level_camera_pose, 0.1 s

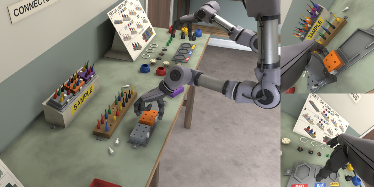R 233 644 1549, -19 97 13, -74 -23 63, 96, tips 15 -12 123, 26 105 124, 5 106 125, -16 106 122, -40 102 103. L 38 753 955, -8 97 -22, 94 0 -35, 77, tips 15 -1 124, 25 -92 125, 5 -93 125, -11 -40 66, -27 -38 59. Base. Camera 786, 0 56 83, 100 0 0
R558661637481597513426477563096t500500500i500500500m500500500r500500500l500500500 L509688489492597478594500465077t500500500i500500500m500500500r500500500l500500500 B500500500

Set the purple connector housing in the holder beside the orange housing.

L509683489492597478594500465077i500499500
